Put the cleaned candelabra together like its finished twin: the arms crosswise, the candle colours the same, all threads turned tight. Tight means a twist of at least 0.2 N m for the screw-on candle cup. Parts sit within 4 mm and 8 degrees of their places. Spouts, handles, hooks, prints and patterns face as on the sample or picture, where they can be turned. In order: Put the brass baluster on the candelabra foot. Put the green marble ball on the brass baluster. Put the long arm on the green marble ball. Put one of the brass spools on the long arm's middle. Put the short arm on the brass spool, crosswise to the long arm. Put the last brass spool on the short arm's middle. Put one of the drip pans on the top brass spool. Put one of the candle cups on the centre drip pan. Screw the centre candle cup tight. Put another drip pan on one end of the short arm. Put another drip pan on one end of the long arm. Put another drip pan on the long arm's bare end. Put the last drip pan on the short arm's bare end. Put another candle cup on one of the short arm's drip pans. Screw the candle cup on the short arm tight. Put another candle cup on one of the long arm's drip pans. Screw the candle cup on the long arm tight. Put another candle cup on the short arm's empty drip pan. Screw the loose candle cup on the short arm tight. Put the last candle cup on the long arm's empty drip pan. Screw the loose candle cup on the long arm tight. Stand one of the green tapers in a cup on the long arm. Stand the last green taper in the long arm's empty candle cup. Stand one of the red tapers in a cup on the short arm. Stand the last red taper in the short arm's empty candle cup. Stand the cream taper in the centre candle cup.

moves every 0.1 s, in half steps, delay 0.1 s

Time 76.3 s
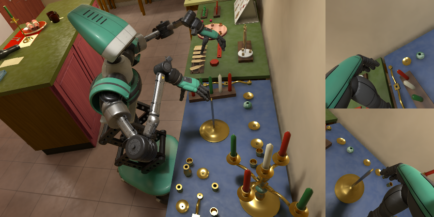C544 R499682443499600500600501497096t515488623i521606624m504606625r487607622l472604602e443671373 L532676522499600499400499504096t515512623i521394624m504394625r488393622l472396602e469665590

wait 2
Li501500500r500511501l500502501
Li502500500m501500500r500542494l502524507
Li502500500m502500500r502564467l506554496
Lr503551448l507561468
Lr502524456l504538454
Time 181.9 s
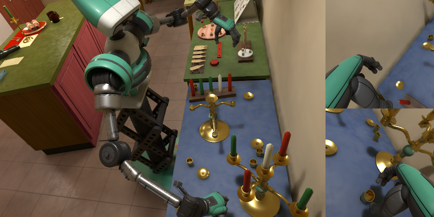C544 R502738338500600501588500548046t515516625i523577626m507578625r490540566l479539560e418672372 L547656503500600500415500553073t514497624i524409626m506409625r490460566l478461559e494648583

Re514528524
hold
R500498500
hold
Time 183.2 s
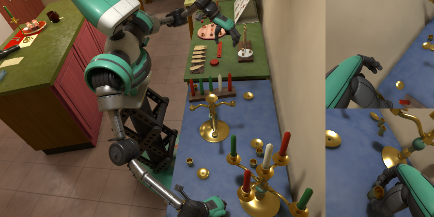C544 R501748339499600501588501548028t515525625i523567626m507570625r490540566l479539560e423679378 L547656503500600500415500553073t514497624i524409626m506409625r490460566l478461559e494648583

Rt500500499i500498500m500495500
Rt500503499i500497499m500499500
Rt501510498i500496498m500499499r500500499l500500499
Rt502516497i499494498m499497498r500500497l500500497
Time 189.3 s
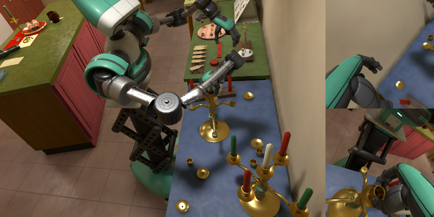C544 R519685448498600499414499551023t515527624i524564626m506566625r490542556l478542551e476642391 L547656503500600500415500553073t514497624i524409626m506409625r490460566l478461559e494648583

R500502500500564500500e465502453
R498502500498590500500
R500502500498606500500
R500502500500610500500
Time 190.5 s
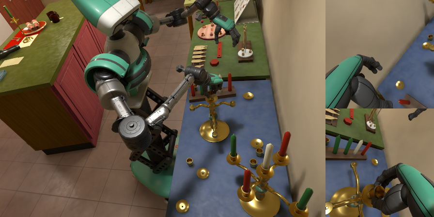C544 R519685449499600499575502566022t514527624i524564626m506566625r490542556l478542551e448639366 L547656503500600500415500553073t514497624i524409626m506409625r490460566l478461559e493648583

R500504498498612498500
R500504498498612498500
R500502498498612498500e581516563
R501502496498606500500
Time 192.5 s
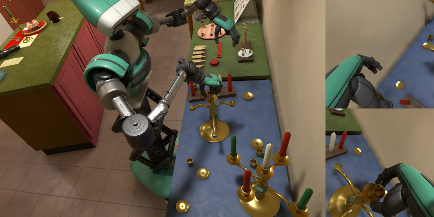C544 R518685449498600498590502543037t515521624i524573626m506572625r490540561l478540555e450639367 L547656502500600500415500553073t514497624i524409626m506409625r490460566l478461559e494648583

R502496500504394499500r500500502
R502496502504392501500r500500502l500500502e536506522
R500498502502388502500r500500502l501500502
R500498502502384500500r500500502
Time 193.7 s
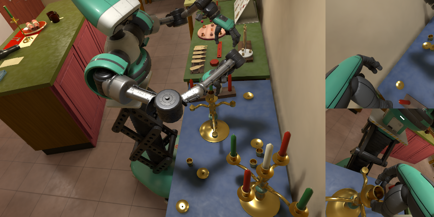C544 R519685449498600500409498541036t515522624i524572626m506572625r490540566l479539560e477639393 L547656503500600500415500553073t514497624i524409626m506409625r490460566l478461559e494648583

hold
hold
hold
Ri500499500
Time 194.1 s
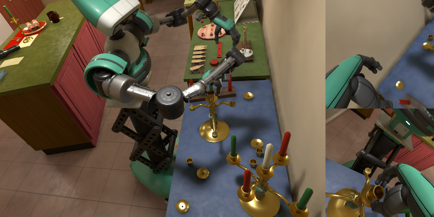C544 R519685449498600499407498536036t515522624i524572626m506572625r490540566l479539560e478638394 L547656502500600500415500553073t514497624i524409626m506409625r490460566l478461559e493648583

R498498500500504500500t500505500i500493500m500494500
R498498498500508500500t500511500i500488500m500489500
R498500498500516500500t500511500i500494499m500488500
R500502500500526500500t500498500i500496499m500495500
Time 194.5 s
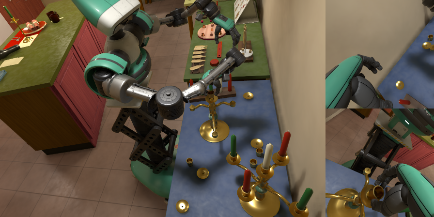C544 R519685449498600499408498538026t515525624i524566626m506567625r490540566l479539560e478638394 L547656503500600500415500553073t514497624i524409626m506409625r490460566l478461559e493648583

R500502500500556498500t501505499i499496499m500499499l500500499
R500502498498588498500t502511497i499494499m500497498r500500497l500500497e454502435
R500502498498606500500t502517496i499492498m500495497
R500500498500608500500t502515496r500500497l501500497
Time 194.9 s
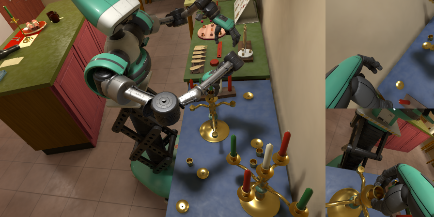C544 R519685449499600499427500568024t515525625i524564626m506565625r490540565l479539559e473639386 L547656503500600500415500553073t514497624i524409626m506409625r490460566l478461559e493648583

R500500498500608500500t502515496i499491497m500493497r500500497l501500497
R498500498500610498500r500500497e425488434
R498500498500610498500r500500497l500500498
R498500498500608498500i498491498r500500497l500500498
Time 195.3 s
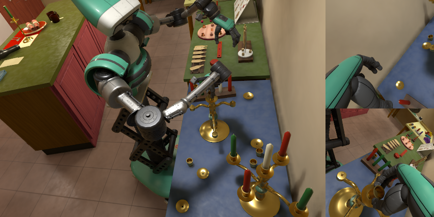C544 R519685449498600499493501600023t514527624i525564625m507565625r490540561l479539555e459638373 L547656503500600500415500553073t514497624i524409626m506409625r490460566l478461559e494648583

R498500498500606500500
R498500498500602500500t504515497r500501498l500501498
R498502500500600498500
R498502498498600498500e500508502
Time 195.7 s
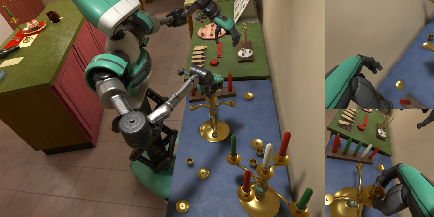C544 R519685448498600500561502579023t513527624i524564626m507566625r491540558l479540553e449635366 L547656503500600500415500553073t514497624i524409626m506409625r490460566l478461559e494648583

R498502498498602498500t504514496r499501499l500501499
R498502498498606500500
R498502498498608498500
R498502500498610498500i498489497r500501499l500501499e579506557
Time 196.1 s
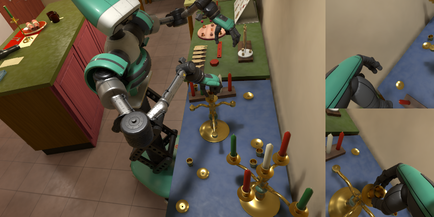C544 R519685448499600500598501522022t515528624i524565626m507566625r490541557l479541552e452637368 L547656503500600500415500553073t514497624i524409626m506409625r490460566l478461559e494648583

R498502500496610501500
R498502500496610501500e585496576
R498502500496584501500i498490497r500501499e564482563
R498500500496542501500
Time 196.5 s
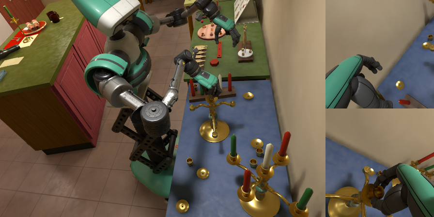C544 R519685449499600500586501450023t516527624i524564626m507565625r490542556l478542551e467638380 L547656503500600500415500553073t514497624i524409626m506409625r490460566l478461559e494648583

hold
hold
R498500498500496500500t502510498i499493498m499495499
R498500500500492500500t500503500i500498500m500499500
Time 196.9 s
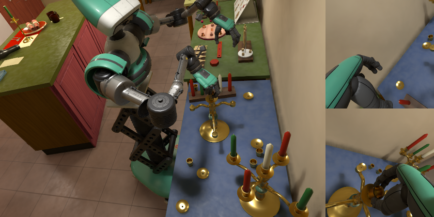C544 R519685448499600499576500435023t516527624i524564626m507565625r490543556l478542551e471635384 L547656503500600500415500553073t514497624i524409626m506409625r490460566l478461559e494648583

R498500500500484500500t499500500i500501500m500501500
R498500500500474500500t499499500i500501500m501502500
R500500500500444502500t500498500i500502500m500502500
R500500500500414502500t500497500i500502500m500502500
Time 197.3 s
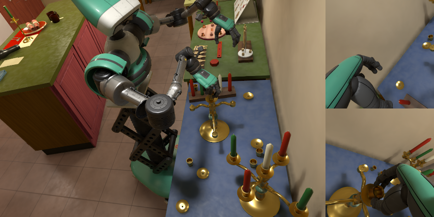C544 R519685449499600499582500443026t515525625i525566626m507567625r490543556l478542551e469635382 L547656503500600500415500553073t514497624i524409626m506409625r490460566l478461559e494648583

R500500500502396500500t500495499i499507499m500505499r500499502l500499501e420488429
R498498498502392500500t500496500i499506499m500504500r500499504l500498504
R498498498502390500500t500498500i499504499r500498507l501497504
R500498500502390500500r500499506l501499505
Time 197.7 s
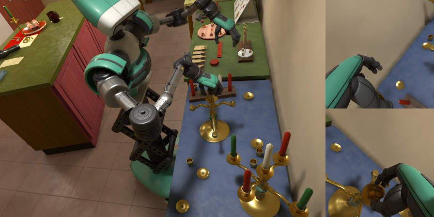C544 R519685449498600499600502504035t515521624i524572625m507571625r490542558l478541552e456633370 L547656503500600500415500553073t514497624i524409626m506409625r490460566l478461559e494648583

R502498502504394499500t500501500e466492482
R504496499504400499500r500500502l500500503
R504496499504402499500r500500502l500499502
R502498500504402501500r500500502l500500502
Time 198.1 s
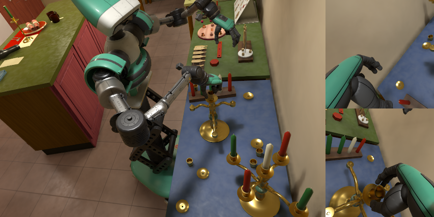C544 R519685448499600498572502569036t515521624i524573625m507572625r490541564l479540557e448632366 L547656503500600500415500553073t514497624i524409626m506409625r490460566l478461559e494648583

R502498502502398502500r500500502l500500502
R500498500502394500500
R500498500502392500500e565514547
R500500500502390500500
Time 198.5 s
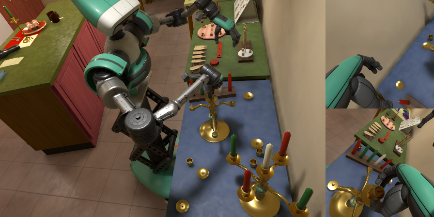C544 R519685448499600499511501599036t515521624i524573625m507572625r490540566l478539560e456636370 L547656503500600500415500553073t514497624i524409626m506409625r490460566l478461559e494648583

R500500502502390500500
R500498502500390500500e573502576
R500500500500392500500
R500500500500392500500e559484577
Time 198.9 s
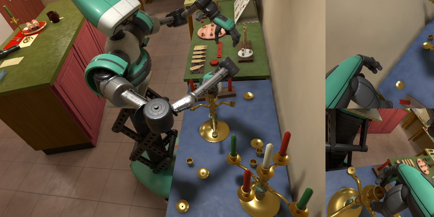C544 R519685449499600500440499580036t515521624i524573625m507572625r490540566l478539560e470638382 L547656503500600500415500553073t514497624i524409626m506409625r490460566l478461559e494648583

R500502500498418500500
R502498500498458500500
R500500498498488500500
hold
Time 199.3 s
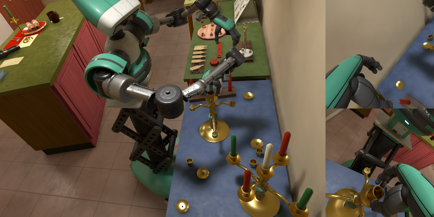C544 R519685449498600500407498537036t515521624i524573625m507572625r490540566l478539560e478636394 L547656503500600500415500553073t514497624i524409626m506409625r490460566l478461559e494648583

hold
hold
Rm500499500
R500498500500504500500t500506500i500495500m500494500
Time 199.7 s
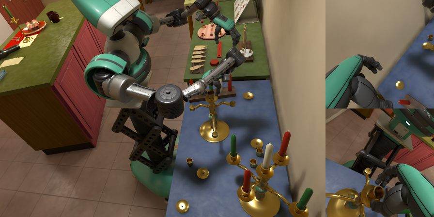C544 R519685448498600500407498536036t515521624i524573625m507572625r490540566l478539560e478636394 L547656503500600500415500553073t514497624i524409626m506409625r490460566l478461559e494648583

R500498500500508500500t500512500i500489500m500488500
R500500498500516500500i500489500
R500502498500526498500t500499500i500496500m500497500
R500502498498556498500t500506498i500500499m499497498
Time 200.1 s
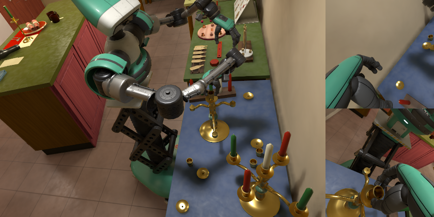C544 R519685449498600500409498541025t515526625i524565626m507565627r490540566l478539560e478636393 L547656503500600500415500553073t514497624i524409626m506409625r490460566l478461559e494648583

R500502498498588500500t501512497i499498499m499494497r500500498l501500498
R500502498498606500500t502518496i499495499m499492497r500500497e440504426
R498502498500610500500t502517496i499494499m500492497l501500497
R498500498500610498500m500491497r500500497l501500497
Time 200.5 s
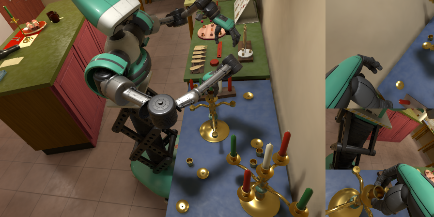C544 R519685449498600499441500581024t515526625i524565625m506565626r490540564l479539558e470637383 L547656503500600500415500553073t514497624i524409626m506409625r490460566l478461559e494648583

R498500498500610498500i499494498r500500497e425490436
R498502500500610500500r500500497l500500498
R498502498500608500500r500500497l500500498
R498502498500606498500e447474465
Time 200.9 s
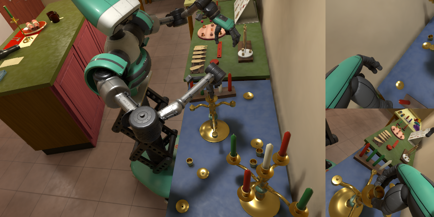C544 R519685448498600499512501599023t515527625i524565625m506565626r490540561l479539555e456636370 L547656503500600500415500553073t514497624i524409626m506409625r490460566l478461559e493648583

R498502498500602498500r500501497l500501498
R498502500500600500500e482494489 L500498500
R498502498498600500500
R498502498498602500500r499501498l500501498
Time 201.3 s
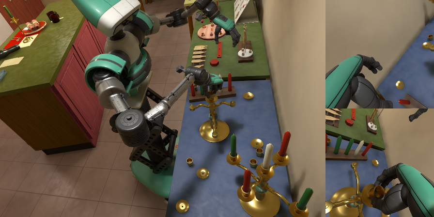C544 R519685448499600500573501568023t515527625i524565625m506566626r491541558l479540553e448632366 L547656503500600500415500553073t514497624i524409626m506409625r490460566l478461559e494648583

R498502498498606498500
R498502498498608498500
R498502500498610498500r500502499l500501500
R500502500498610500500e584508568
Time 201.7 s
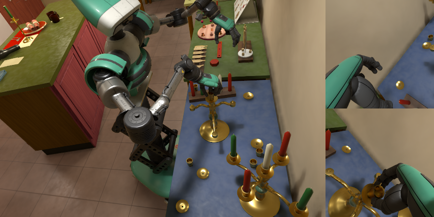C544 R519685448499600500600501504023t515527625i524566625m506566626r490542556l478541551e455634370 L547656503500600500415500553073t514497624i524409626m506409625r490460566l478461559e494648583

R500502498498610500500e584500580
R498502498496584501500
R498502498496544501500e533494537
hold
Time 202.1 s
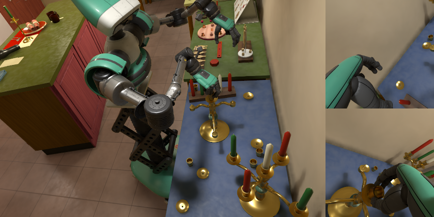C544 R519685449499600500579500438023t516527625i524566625m506565626r490543556l478542551e470635383 L547656503500600500415500553073t514497624i524409626m506409625r490460566l478461559e494648583

hold
hold
R500500498500496500500t500511497i499495499m500494498
R500500500500490500500t500503499i500499499m500498499
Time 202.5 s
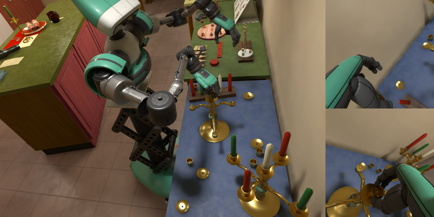C544 R519685448499600499575500434023t516527625i524566625m506565626r490543556l478542551e472634384 L547656503500600500415500553073t514497624i524409626m506409625r490460566l478461559e494648583

R500500498500484500500t500499500i500501500m500501500
R500500498500474500500t500499500i500501500m500501500
R500500500502444500500t500499500i500502500m500502500
R500500500502412502500t499498500i500503500m500503500
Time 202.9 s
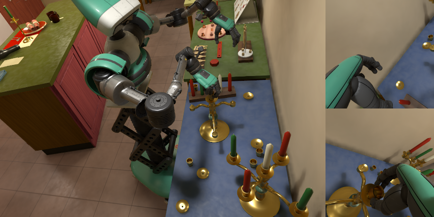C544 R519685448499600499582500442027t517525625i524567625m506566626r490543556l478542551e470633382 L547656503500600500415500553073t514497624i524409626m506409625r490460566l478461559e494648583

R498500500502394502500t499495500i500506500m500507500r500499502l500499501e420488431
R498498500502390500500t499496500m500505500r500498504l501498503
R498496500502392500500i500502500r500496505l501497504
R500498500502392500500r500498506l501499505
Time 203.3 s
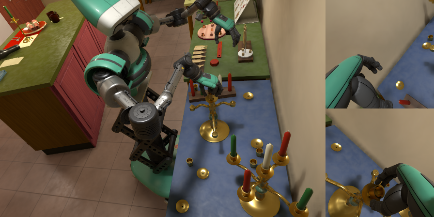C544 R519685448498600499600502504036t516521625i524572625m506572626r490542558l478541552e456632370 L547656503500600500415500553073t514497624i524409626m506409625r490460566l478461559e494648583

R502498500504394499500t499500499r500500504
R504496499504398499500r500501503l500500503
R504496499504400499500r500500502e507500503
R502496502504400499500r500500502l500500502
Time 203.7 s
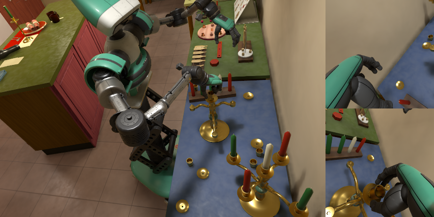C544 R518685448498600498572503569036t515521624i524572625m506573626r490541563l479540557e448632366 L547656503500600500415500553073t514497624i524409626m506409625r490460566l478461559e494648583

R500498502504400501500r500500502
R500498502502396502500
R500500500502392500500
R500500500502390500500e572512558
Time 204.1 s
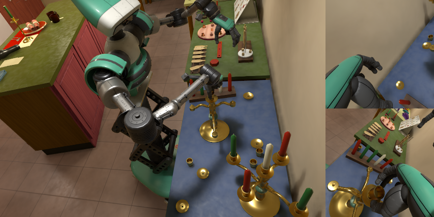C544 R519685448498600499511501599037t515521624i524572625m506573626r490540566l478539559e456634370 L547656503500600500415500553073t514497624i524409626m506409625r490460566l478461559e494648583

R500498500502390500500
R500498502502390500500
R500500502500392500500e567496579
R502502500500392500500
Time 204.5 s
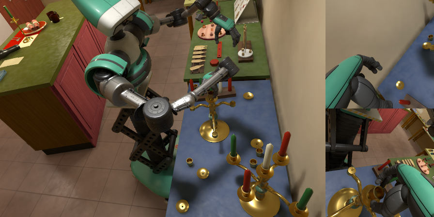C544 R519685448499600500440499580037t515521624i524572625m506573626r490541566l478539559e470637382 L547656503500600500415500553073t514497624i524409626m506409625r490460566l478461559e494648583

R502500498498418500500
R500502500498458500500
R500500498
hold
